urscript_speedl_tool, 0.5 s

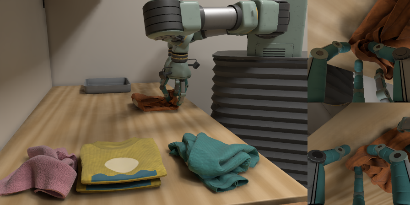R 83 250 1162, -4 98 -18, -78 -14 -62, 35, tips 0 -26 147, 22 13 147, -22 13 146. L 84 252 1052, -4 99 16, -98 -7 20, 37, tips 0 28 147, 22 -13 147, -22 -13 147. Base. Camera 289, 0 24 97, 100 0 0

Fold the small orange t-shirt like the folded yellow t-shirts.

speedl(in_tool([-0.021, 0.007, -0.060, 0.03, -0.01, -0.41]), a=5) # right
rq_move(180) # right
set_thumb([0.000, -0.003, 0.000]) # right
set_index([0.005, 0.002, 0.000]) # right
set_middle([-0.006, 0.003, 0.000]) # right
speedl(in_tool([0.000, 0.026, -0.057, 0.02, 0.03, -0.12]), a=5) # left
rq_move(182) # left
set_thumb([0.000, 0.000, -0.002]) # left
set_index([0.002, -0.001, 0.000]) # left
set_middle([-0.004, -0.002, 0.000]) # left
set_base([0.000, 0.000, 0.000])
